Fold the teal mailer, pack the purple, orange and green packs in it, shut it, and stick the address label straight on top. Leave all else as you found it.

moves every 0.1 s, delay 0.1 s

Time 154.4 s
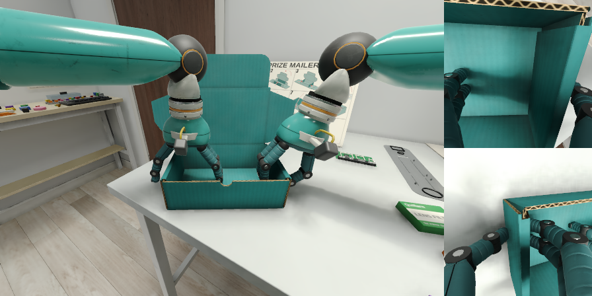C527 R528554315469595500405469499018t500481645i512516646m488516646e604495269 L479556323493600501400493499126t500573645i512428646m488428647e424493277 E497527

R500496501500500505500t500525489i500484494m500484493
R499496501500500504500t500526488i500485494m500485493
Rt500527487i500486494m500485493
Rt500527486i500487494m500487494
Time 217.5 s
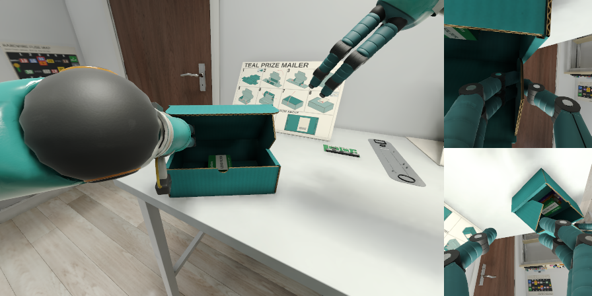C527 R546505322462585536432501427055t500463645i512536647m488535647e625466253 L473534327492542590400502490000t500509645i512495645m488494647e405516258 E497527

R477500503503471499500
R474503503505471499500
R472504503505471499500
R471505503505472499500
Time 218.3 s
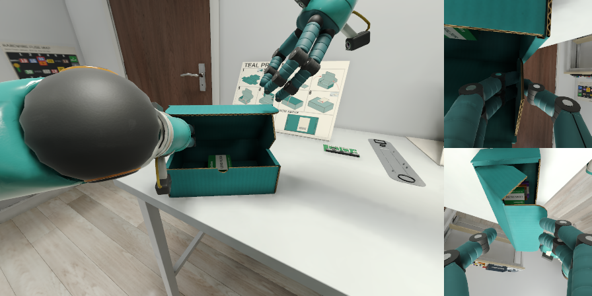C527 R519507323448585506503509400055t500463645i512536647m488535647e606474272 L473534327492542590400502490000t500509645i512495645m488494647e405516258 E497527

R447504498496500494500e453492525
R451504498496501494500
R461506499497501495500
R476509499496501497500
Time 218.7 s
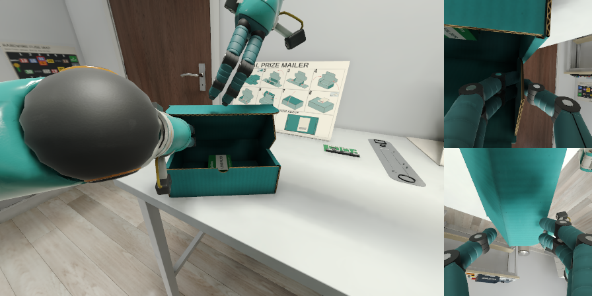C527 R497509323456590500505503400055t500463645i512536647m488535647e586472283 L473533327492542590400502490000t500509645i512495645m488494647e405516258 E497527

R490512500494500499500
R497514500493500500500
R500515500493500500500
R501514500494500500500
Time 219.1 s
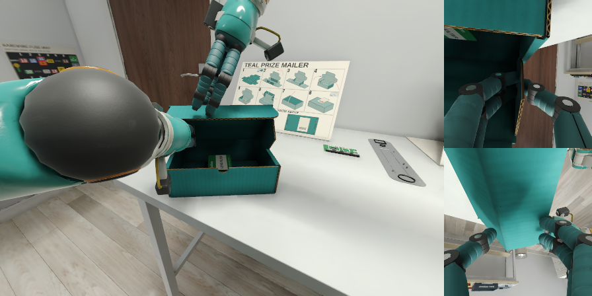C527 R493514322458590492505493400055t500463645i512536647m488535647e577474285 L473534327492542590400502490000t500509645i512495645m488494647e405516258 E497527

R500512500495500500500
hold
hold
hold
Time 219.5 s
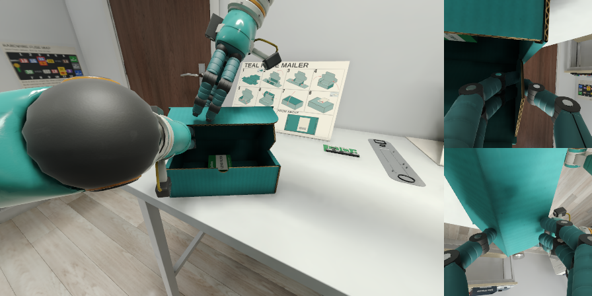C527 R493516322458590486505487401056t500463645i512536646m488535647e575476286 L473534327492541591400501491000t500509645i512495645m488494646e405517258 E497527

Ri500499501 Lt500492497i500507497m500505498
Lt500499500i500501500m500501500
Lt500501500i500499500m500499500
Lt500502500i500497500m500498500
R501505500 Lt500503499i500496499m500496499
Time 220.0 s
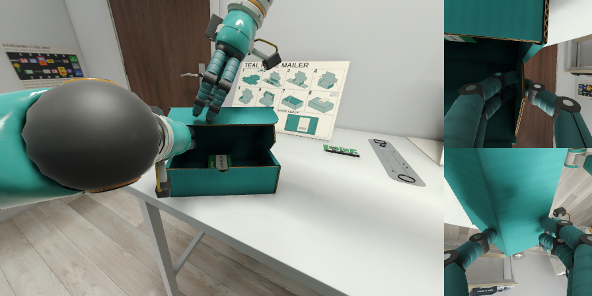C527 R493517322458590486505487401056t500463645i512537646m488535647e575476286 L473534327492541591400501491001t500511646i512494645m488492647e405517258 E497527

Lt500506499i500493500m500492499
Ri500498502 Lt500514499i500484501m500482499
Rt500500501 Lt500520500i500477502m500473499
Lt500525501i500472502m500463498
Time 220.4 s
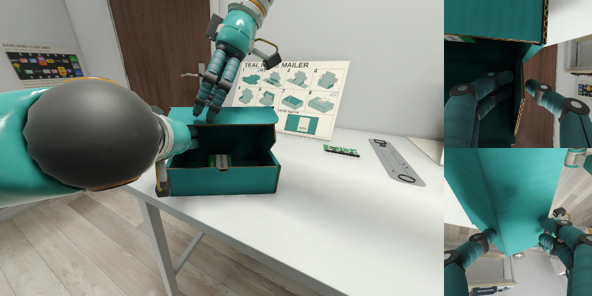C527 R493516322458590486505487401056t500463645i512536646m488535647e575476286 L473534327492541591400501491022t500521645i512483645m488481646e405517258 E497527

Lt500526500i500471500m500458495
Rt500501500 Lt500523500i500475500m500460493
Lm500470493
Lm500483496
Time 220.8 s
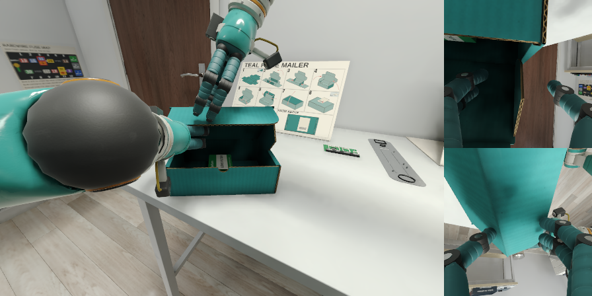C527 R493516322458590486505487401056t500463646i512536647m488535647e575476286 L473534327492541591400501491091t500551646i512451647m488435642e405517258 E497527

Lm500494500
Ri500499500 Lm500502503
Rt500501499 Lm500508504
L501498497m500511504
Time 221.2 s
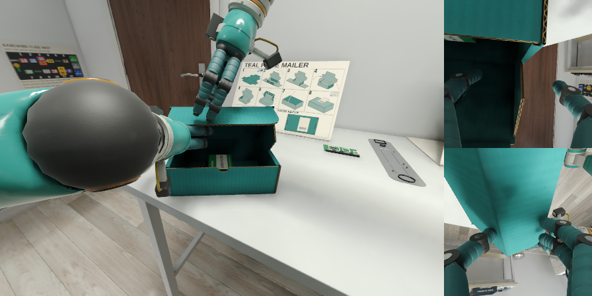C527 R493516322458590486505487401056t500463646i512536647m488535647e575476286 L473534327492541591400501491102t500555646i512446647m488427641e405517258 E497527

L501499491498500499500m500513504
L500501482498501499500m500512503
L499503473498501499500m500511502
L497504469497501499500m500509502
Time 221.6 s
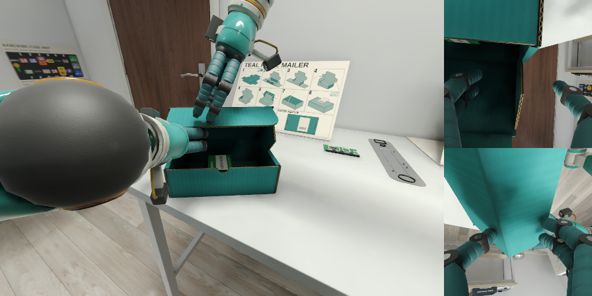C527 R493517322458590486505487401055t500464645i512537647m488535647e575476286 L473534322493541591400502492095t500555646i512446647m488441646e404518257 E497527

Rt500500501i500497500 L492504471m500504501
L481502478495500500500m500501500
Rt500499501 L465499487491500500500
L457496496487499497500
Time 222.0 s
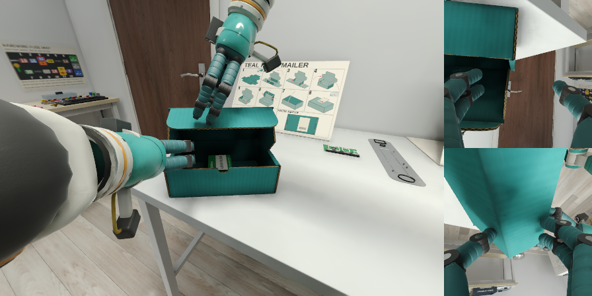C527 R493517322458590487505488401056t500463646i512536647m488535647e575477286 L467535311494546588400502493092t500555646i512446647m488447647e399519251 E497527

L460496502483497491500
L471495506481495486500e473475491
L480495508480494482500
Rt500501500i500497499 L486496510479493480500
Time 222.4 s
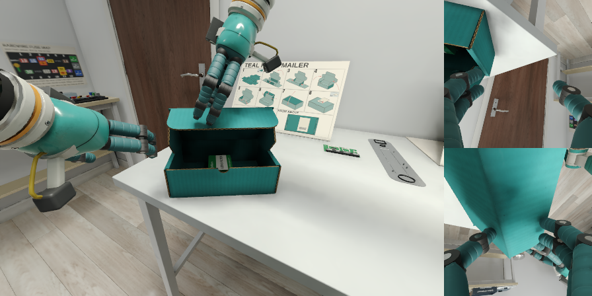C527 R493518322458590487505488401056t500462646i512536647m488535647e576477286 L451533312501570571403518484092t500555646i512446647m488446647e382508245 E497527

L488498510479492480500
Rt500501499 L488497510480492480500
L489497509480493479500
Ri500499500 L491498509480493478500
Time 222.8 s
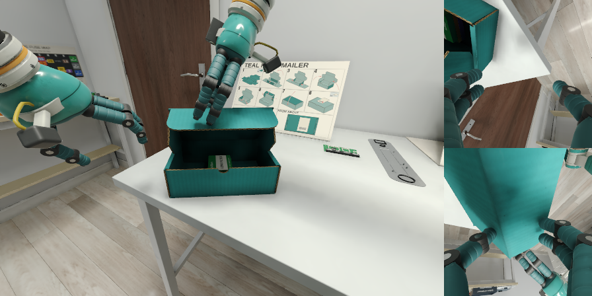C527 R493518322458590487505488401055t500463646i512535646m488535647e576477286 L447532316515584551413536467092t500555646i512446647m488446647e380504244 E497527

Rt500501500 L496499510480492479500
L500501510481492479500
L504501510481491479500
L506502509481491478500
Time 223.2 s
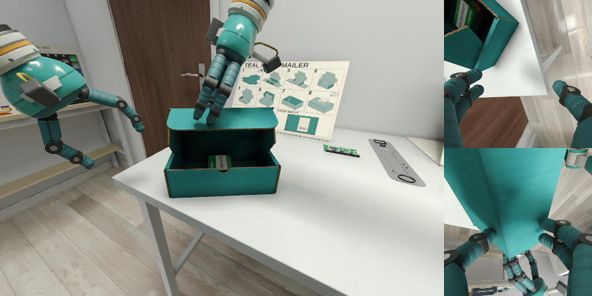C527 R493518322458590487505488401055t500463645i512535646m488535647e576477285 L446532319539587529432548445092t500555646i512446647m488446647e381504245 E497527

L507502510482491478500
Rt500502500i500499500 L507503510482491479500
Ri500500499 L508503510482491479500
Ri500501500 L508503509482491479500
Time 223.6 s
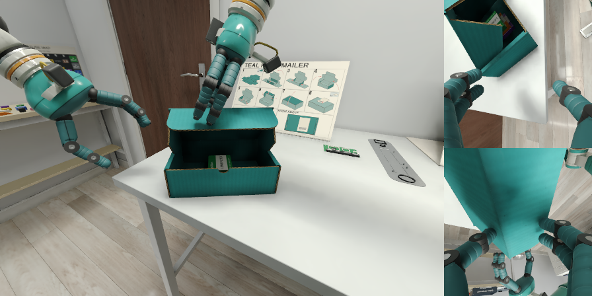C527 R493518322458590487505488401055t500463645i512535646m488535647e576477286 L450532323564576512457548423092t500555646i512446647m488446647e386509249 E497527

L507503509482491479500
L507503509482490479500
L508503509482490479500
L509504509482491479500
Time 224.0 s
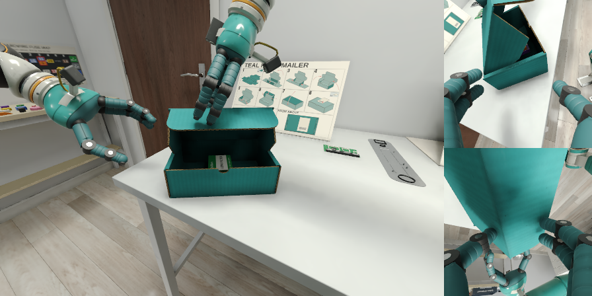C527 R493518322458590487505488401055t500464645i512536646m488535647e576477285 L453533327584554504483534408092t500555646i512446647m488446647e393513251 E497527

L511504508483491479500
L515505507485492482500
L521507505491495489500
L524507503496498495500
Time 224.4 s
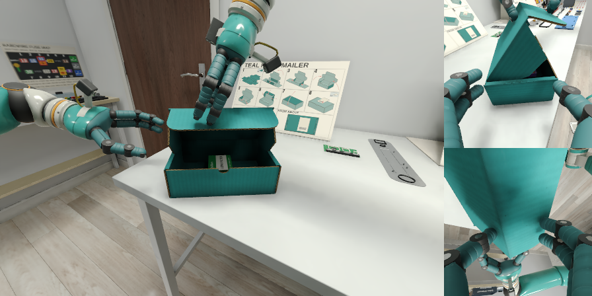C527 R493518322458590487505488401055t500464645i512536646m488535647e576477285 L459534331595530505501513401092t500555646i512446647m488446647e401519253 E497527

L522506502
Rt500500501i500499501 L517505501
hold
L502501500
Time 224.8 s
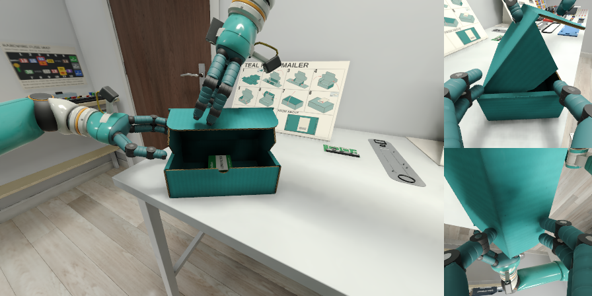C527 R493518322458590487505488401055t500463646i512536647m488535647e576477285 L468536331596527505502511401092t500555646i512446647m488446647e406522254 E497527

Rt500501500
Rt500501499 L500500500
L501501499
L502505498500499500500
L503508498
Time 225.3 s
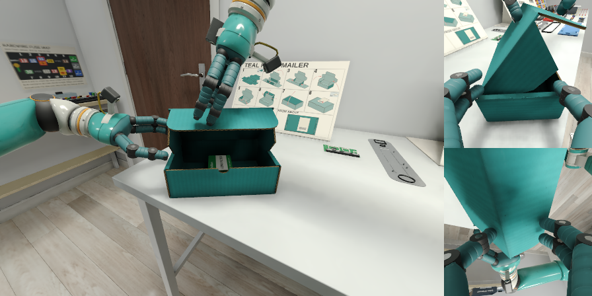C527 R493518322458590487505488401055t500463645i512535647m488535647e576477285 L468537331596527505502511401092t500555646i512446647m488446647e406522253 E497527

L502509499
Ri500500499 L501508500
L500508500
L500507499
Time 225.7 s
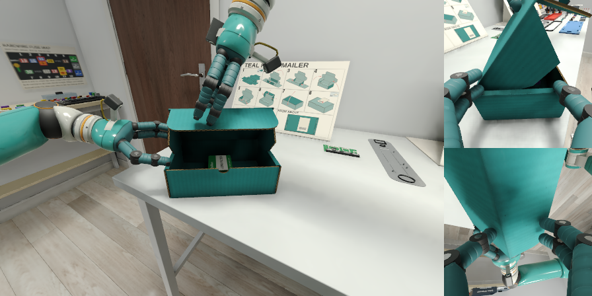C527 R493518322458590487505488401055t500463645i512536647m488535647e576477286 L469540331596527506503511401092t500555646i512446647m488446647e407524253 E497527

hold
L500507500
hold
hold
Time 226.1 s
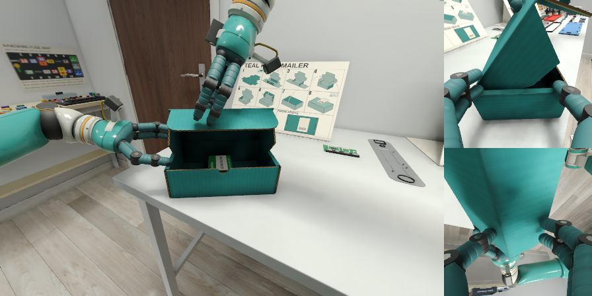C527 R493518322458590487505488401055t500463645i512536646m488535647e576477286 L469540331596526506503510401092t500555646i512446647m488446646e407524253 E497527

R499503500505500500500
R499506499510500500500
R499510499514500501500
R499512500515499501500
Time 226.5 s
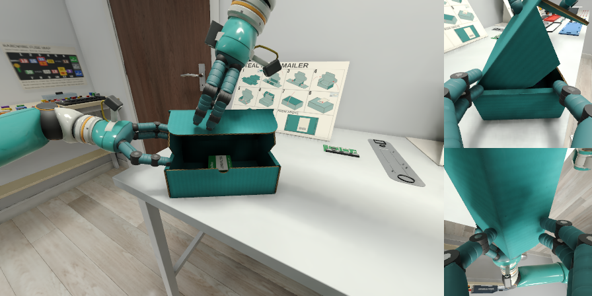C527 R493520322458591496505498400055t500464645i512536646m488535647e578478285 L469540331596526506503510401092t500555646i512446647m488446646e407524253 E497527

R499514502512499501500
R499515505508500501500i500499501
R499515509501500501500t500500501 Lm500500501
R499514511496500500500
